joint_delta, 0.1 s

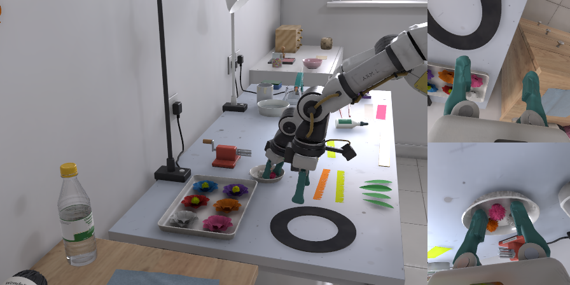R joints -16 51 -19 86 6 27 32, 592 -194 772, 31 -18 -93, 50 87 0, 32. L joints -3 14 0 112 0 48 3, 456 162 913, 11 0 -99, 0 100 0, 72. Torso joints 556. Camera 340 1081 1386, 30 -88 -37, -95 -31 -3

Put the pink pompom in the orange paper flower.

R495501495502498497504484
